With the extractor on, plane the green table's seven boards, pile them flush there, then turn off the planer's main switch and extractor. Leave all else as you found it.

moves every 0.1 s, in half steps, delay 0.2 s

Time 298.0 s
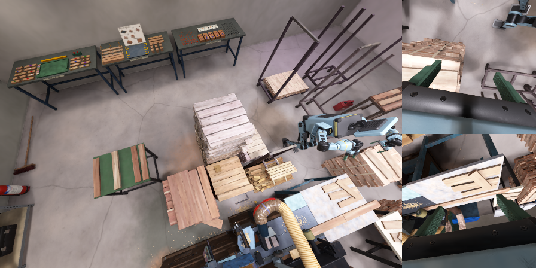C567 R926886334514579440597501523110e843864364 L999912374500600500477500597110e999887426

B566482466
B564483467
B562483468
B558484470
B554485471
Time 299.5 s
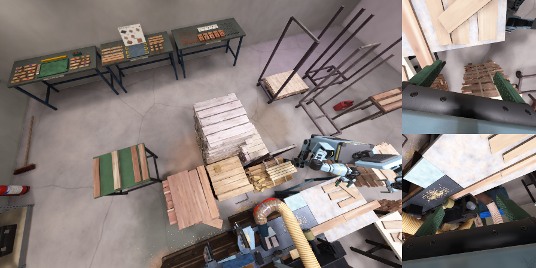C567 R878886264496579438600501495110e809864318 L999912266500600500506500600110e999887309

hold
hold
hold
hold
hold
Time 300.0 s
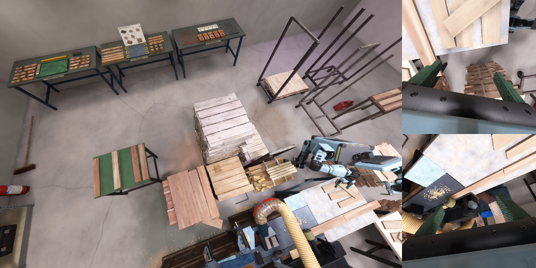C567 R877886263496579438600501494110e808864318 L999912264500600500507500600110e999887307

hold
L505516478500496497492e495492496
L509532455501490493500e490494487
L513546435502484491500e482500475
L518554423502482488500e476512464
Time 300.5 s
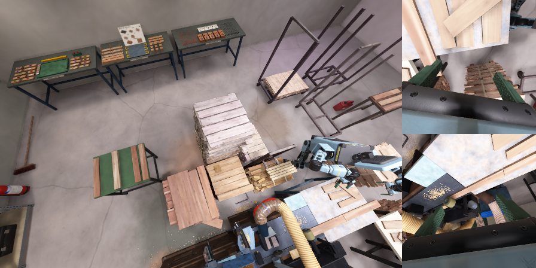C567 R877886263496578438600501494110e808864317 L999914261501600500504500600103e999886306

L520558417500482487500e471514460
L520560417500482487500
L517560418500482487500
L517560418500480487500
L517558418500480487500
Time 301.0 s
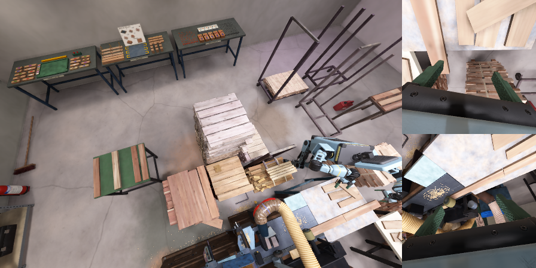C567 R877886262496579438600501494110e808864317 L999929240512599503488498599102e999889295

L519560419502482488500
L517558418499482489500
L516556422499482489500
L515546436501486490500
L510534454501490493500
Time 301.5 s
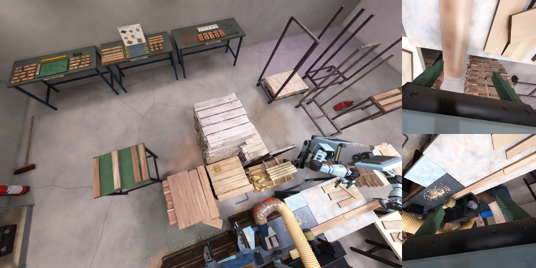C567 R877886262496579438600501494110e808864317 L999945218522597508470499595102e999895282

L503518474498494496500
hold
L501500498
hold
hold
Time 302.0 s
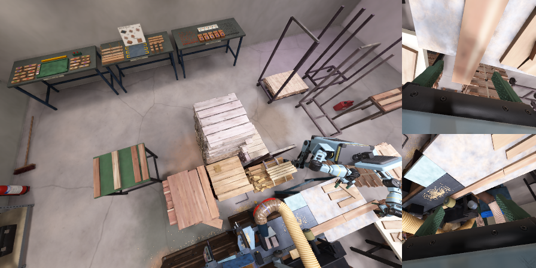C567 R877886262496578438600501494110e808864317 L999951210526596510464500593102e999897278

hold
hold
L496502499
L477514493498502509500
L455530485496502515500
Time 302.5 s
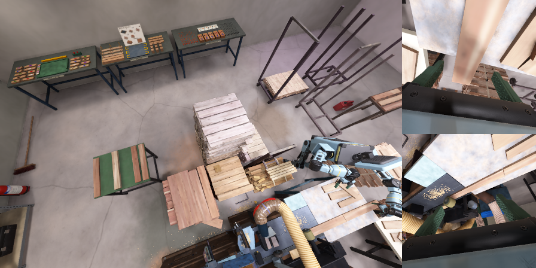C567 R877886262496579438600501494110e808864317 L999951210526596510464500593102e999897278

L439542480493502520500
L428546476491504523500
L428548476491504523500
L433546477492502522500
L453544484494502516500
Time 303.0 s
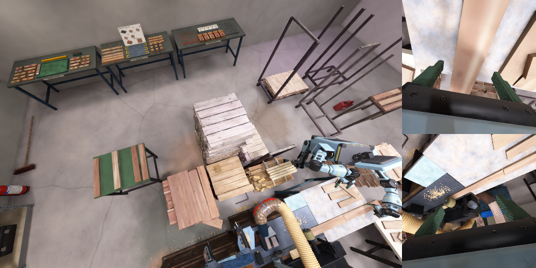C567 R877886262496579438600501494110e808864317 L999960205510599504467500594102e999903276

L471542491497502510500
L488540495
L497538497
L500522500
L502508501
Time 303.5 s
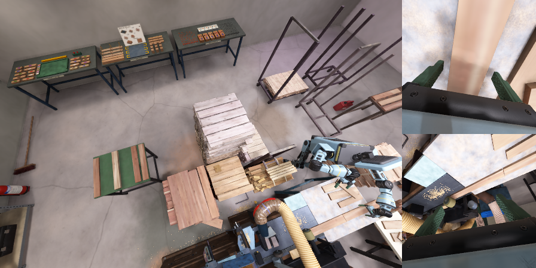C567 R877886262496579438600501494110e808864317 L998972202500600500468500595102e999909275

hold
hold
L500502500500500500460
L500502500500500500460
L502502501500500500460
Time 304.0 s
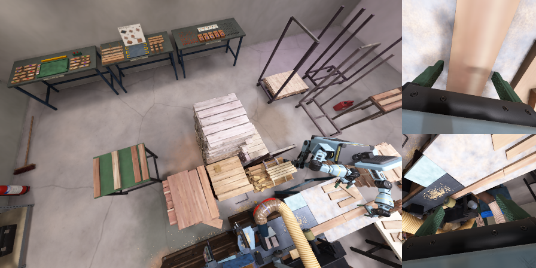C567 R877886263496578438600501494110e808864317 L998974202500600500468500595099e999910275

L500502503502500501460
L500502500502500501490
L500502500500500500490
L500502500500500500490
hold
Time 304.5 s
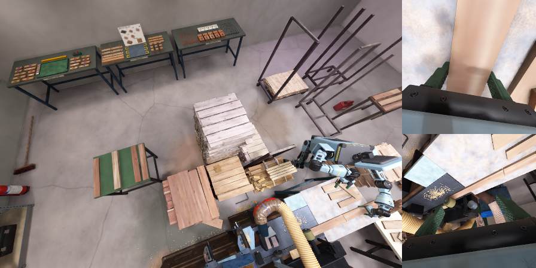C567 R877886263496578438600501494110e808864317 L998974202500600500468500595075e999910275

hold
hold
hold
L500496500
L506472502
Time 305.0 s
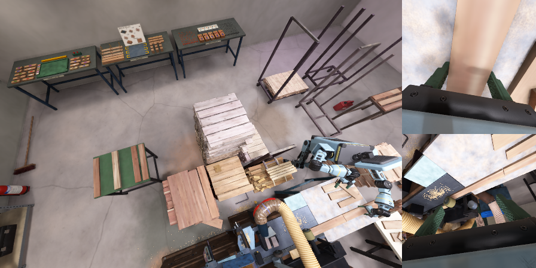C567 R877886263496579438600501494110e808864317 L998974202500600499468501595075e999910275

L510440503
L513410506
L514398512500504500500
L504406517500516500500
L490430521500528500500
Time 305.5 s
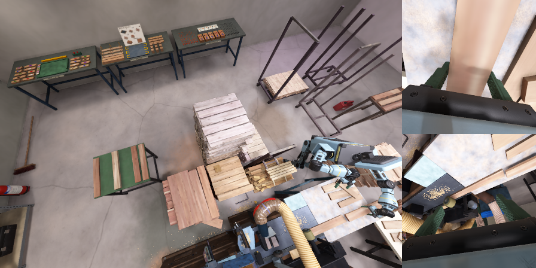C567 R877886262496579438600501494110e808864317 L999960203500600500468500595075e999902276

L479460522500534500500e513476506
L473480522500536500500
L472488524500538500500
L472490524502538501500
L472490524502536501500
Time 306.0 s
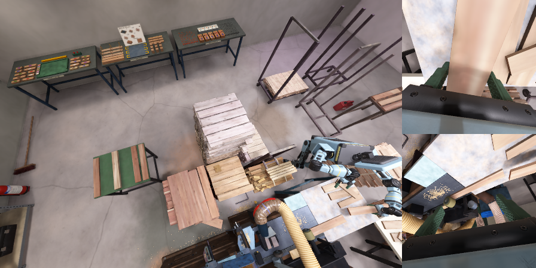C567 R877886262496579438600501494110e808864317 L997947209500600499496501600075e999897278

L471490522500536500500
L471490522500536500500
L471490522500536500500
L472490524500536500500
L473490522500536500500
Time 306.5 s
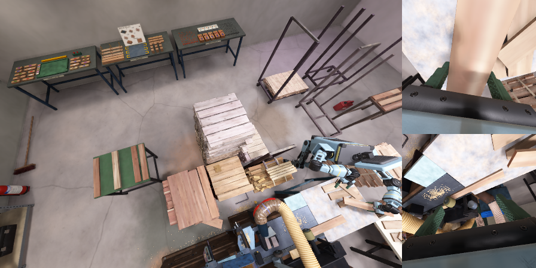C567 R877886262496579438600501494110e808864317 L989945215500600500531500595075e999896278

L473490522500536500500
L471490522500536500500
L469490524500536500500
L471490522500536500500
L471490522502536501500
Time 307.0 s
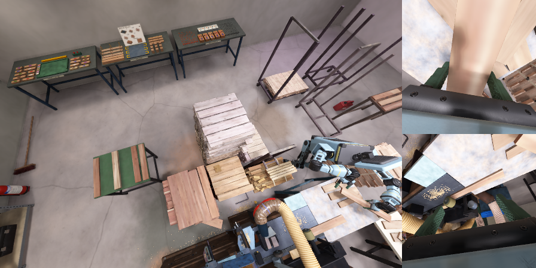C567 R877886262496579438600501494110e808864317 L981943221500600500562500578075e999895278

L472490524502536501500
L472490524499536502500
L472490524499536502500
L475490529500536503500e500492500
L481490539499536504500e515494507
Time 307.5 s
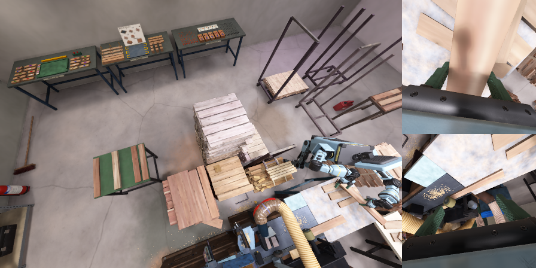C567 R877886262496579438600501494110e808864317 L974941227500600500585501552075e999895277

L489492551499536507500e531502516
L495494564498534512500e542508522
L504494576499532517500e560512535
L512498588500532518500e566514543
L519498595500530521500e573516553
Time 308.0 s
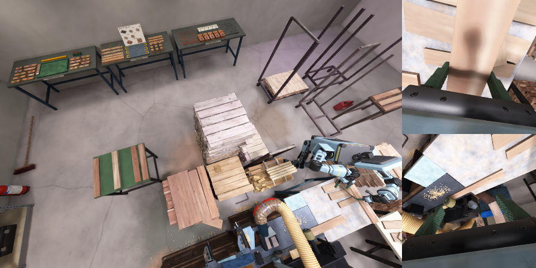C567 R877886262496578438600501494110e808864317 L970939241492600499598508521075e999896282

L521496599501528524500e575512563
L523498603501528524500
L521498599499526523500
L518498584500522518500
L513498558501516514500
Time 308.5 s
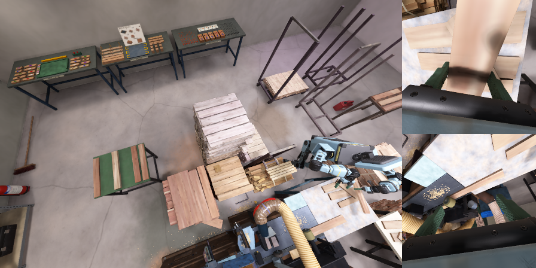C567 R877886262496579438600501494110e808864318 L975939267472596503596528493075e999900300

L505498531504508508500
L502498510
L500498500500500500500
hold
hold
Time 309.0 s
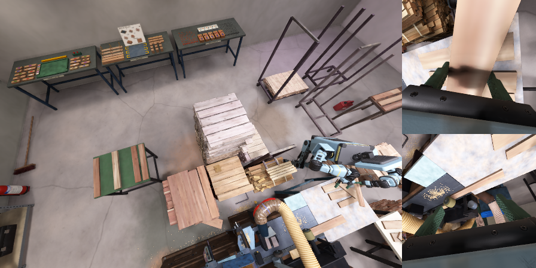C567 R877886262496579438600501494110e808864318 L977938278465593507592536484075e999900306

hold
hold
hold
hold
hold
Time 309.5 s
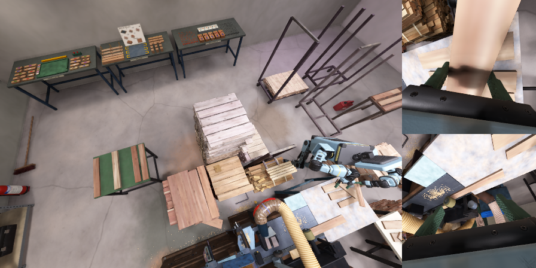C567 R877886262496579438600501494110e808864317 L977938278465593506592536483075e999900306

B500500504
B501500512
B501500522
B502499532
B502499542
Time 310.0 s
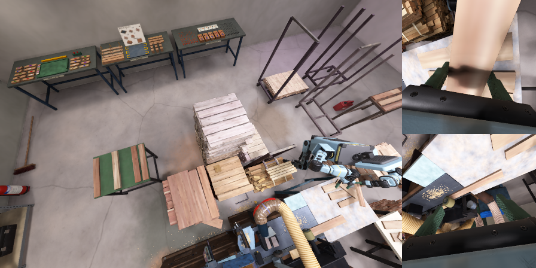C567 R879886261497578438600501496110e810864313 L979938278465593505592536485075e999900310

B502499550
B503500557
B503500563
B504499569
L500498500500502500500 B504499574
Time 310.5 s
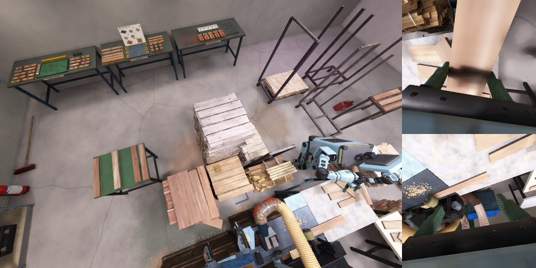C567 R900886252508579439599501514110e825864289 L996938287464593499593536502075e999900336

B504499577
B503499579
B504499581
B504499582
B504499580
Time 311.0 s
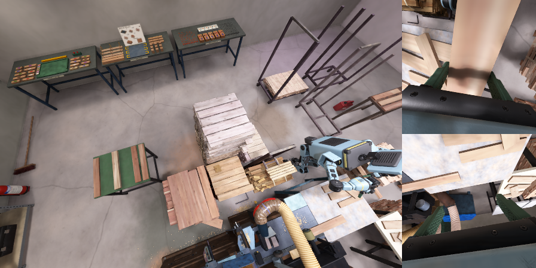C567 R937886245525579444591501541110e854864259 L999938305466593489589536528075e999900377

B504499577
B504499574
B503499570
B503500565
L499498502 B503500557
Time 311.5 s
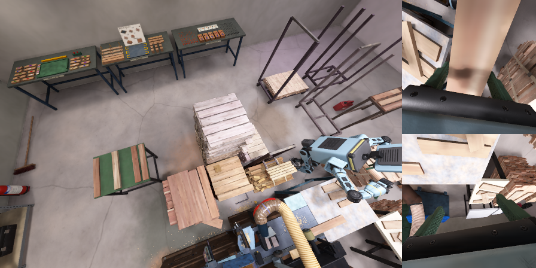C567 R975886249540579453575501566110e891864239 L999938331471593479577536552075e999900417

B503499550
B502499542
B501500533
B501500524
B501500514
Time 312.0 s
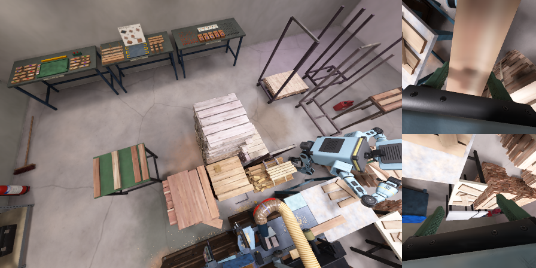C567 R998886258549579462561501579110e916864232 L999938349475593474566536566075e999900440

hold
hold
hold
hold
hold
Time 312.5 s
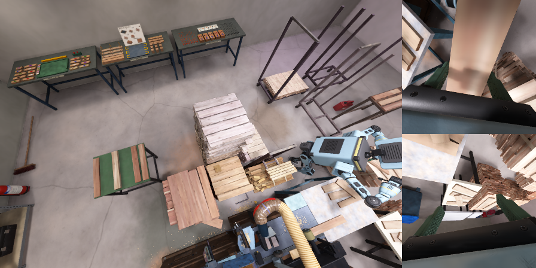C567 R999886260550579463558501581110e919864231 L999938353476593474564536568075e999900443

hold
hold
hold
hold
R481512482500494503492
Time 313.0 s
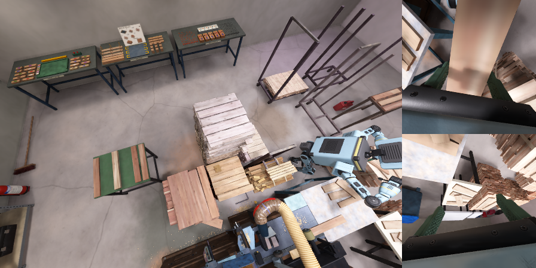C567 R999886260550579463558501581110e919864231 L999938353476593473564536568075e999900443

R460526464502490504500
R443536447502486507500
R434542439501482508500
R432546435501480508500
R432546435502480507500
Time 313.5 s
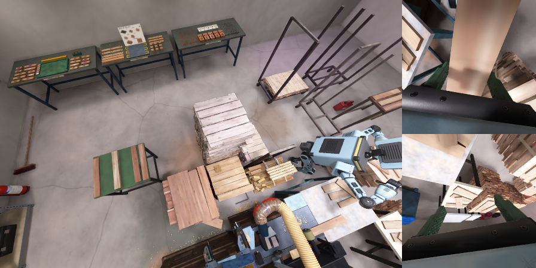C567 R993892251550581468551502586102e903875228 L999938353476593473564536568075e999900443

R429546435501482508500
R429546435501482508500
R429544435502482510500
R429544435502480510500
R431546433501480508500
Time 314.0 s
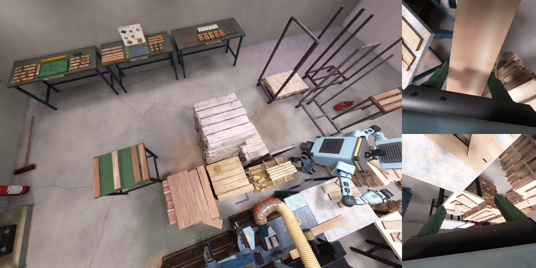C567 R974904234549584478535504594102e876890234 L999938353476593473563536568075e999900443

R431546433501480508500
R429546435501482508500e453528534 Le499500502
R429544435501482508500
R431544433501480508500
R429546435502480510500
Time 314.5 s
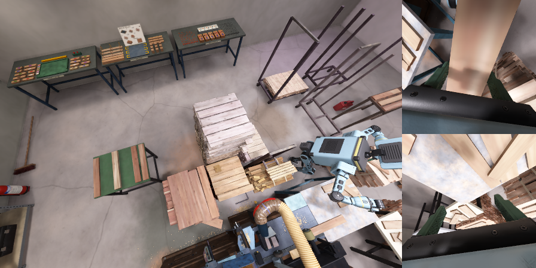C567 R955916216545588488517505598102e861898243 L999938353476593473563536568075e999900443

R431544436501480508500
R431544433501482508500
R429546432501482508500
R429546435501480508500e504504498
R429544435501480508500e508504494
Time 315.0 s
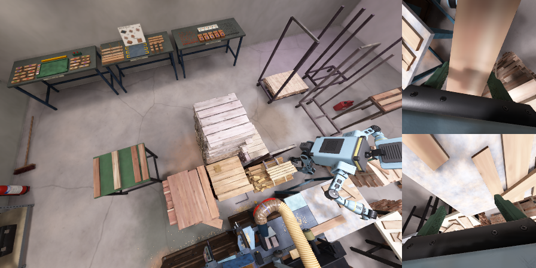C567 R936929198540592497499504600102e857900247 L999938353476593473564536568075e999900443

R431542433501482508500e513498488
R431544433501482508500e520494483
R431546433501480508500
R431544433501480508500
R434542436499482507500
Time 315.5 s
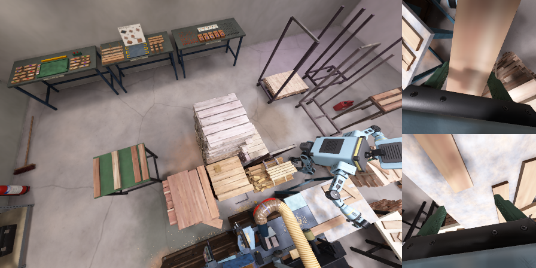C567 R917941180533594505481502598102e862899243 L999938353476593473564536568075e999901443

R447534448499486507500
R461526462498488506500
R480514478
hold
hold
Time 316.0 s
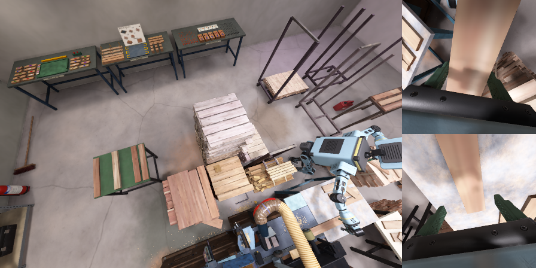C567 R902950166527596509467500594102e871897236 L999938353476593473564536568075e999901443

hold
hold
hold
R496498499
hold
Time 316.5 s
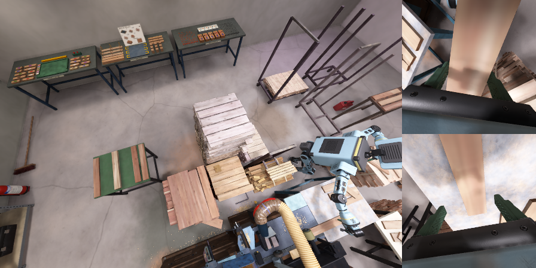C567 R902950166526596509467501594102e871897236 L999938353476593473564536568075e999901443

R498500499
R500500500502500501500
hold
R500500500
hold
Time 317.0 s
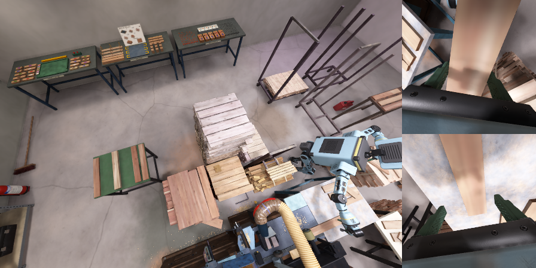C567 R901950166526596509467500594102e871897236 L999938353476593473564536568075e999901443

hold
R478512495498500506500
R457524489495500512500
R439534485496500515500
R433538483494500516500
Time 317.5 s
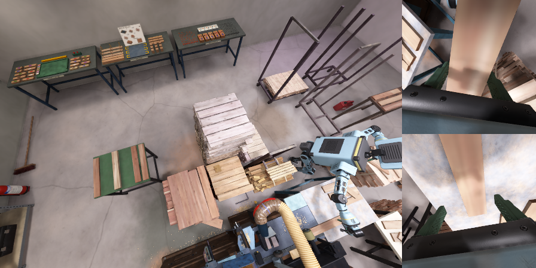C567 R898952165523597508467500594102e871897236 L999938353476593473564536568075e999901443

R429538482493500518500
R429536482492500519500
R433538483493500518500
R439538485494500516500
R459536489495502512500
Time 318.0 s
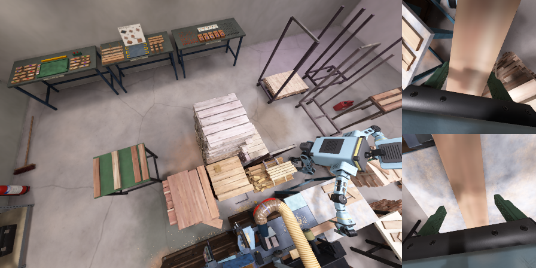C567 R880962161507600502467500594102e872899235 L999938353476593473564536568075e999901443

R478536495
R494536498500500503500
R497534500
R500520500
R500506500
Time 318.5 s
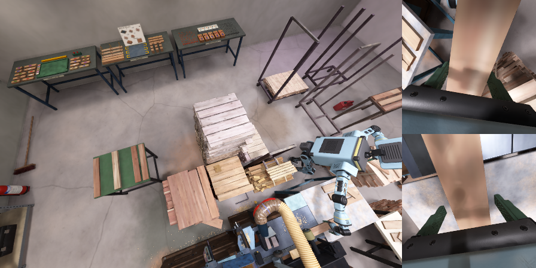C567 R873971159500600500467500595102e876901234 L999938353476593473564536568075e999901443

hold
R500502500500500500500
R500502500500500500460
R500502500500500500460
R500502500500500500460
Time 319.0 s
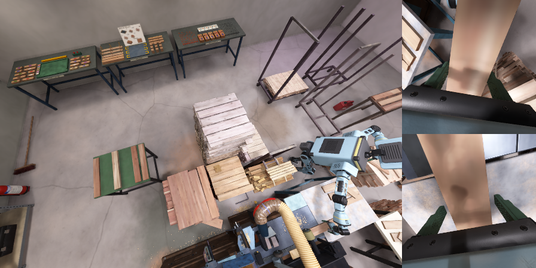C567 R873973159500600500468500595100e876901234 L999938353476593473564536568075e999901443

R500502503502500501460
R499502502502500501490
R499502502500500500490
R499502502500500500490
hold
